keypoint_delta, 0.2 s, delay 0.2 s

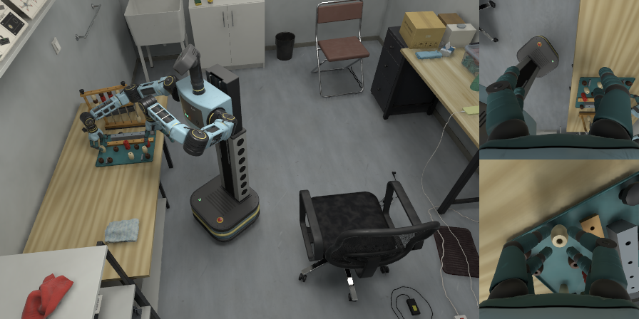R -942 1426 1467, 0 100 0, 39 0 92, 22, tips 19 -19 131, 19 19 131, -19 20 131, -19 -19 131. L -464 1135 1203, 0 100 0, -100 0 -8, 112, tips 19 66 131, 19 -66 131, -19 -66 131, -19 66 131. Base. Camera 2262, -4 74 68, 100 5 0

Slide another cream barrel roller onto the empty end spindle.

R500516500498501497502501505t500500500i500501500m500500500r500500500 L500500500 B500500500
